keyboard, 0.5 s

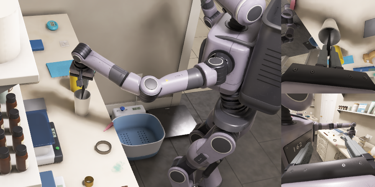R 360 983 1950, -26 7 -96, -92 -33 22, 94. L -95 1227 1541, 5 95 30, -98 -1 20, 11. Camera 1374, 7 63 77, 99 -12 0

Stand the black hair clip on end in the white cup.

L> a2 f43 s7 i6 l1 x3
